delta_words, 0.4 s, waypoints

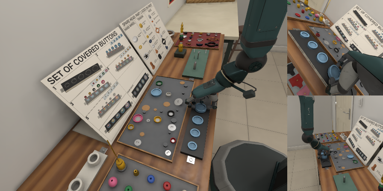R 174 459 387, -1 100 -2, -98 -1 17, 24, tips 16 19 107, 16 73 108, 6 44 67. Camera 474, -8 68 73, 99 12 0

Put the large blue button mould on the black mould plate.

R down 6 tipaway 0 close 1t500500500m500500500
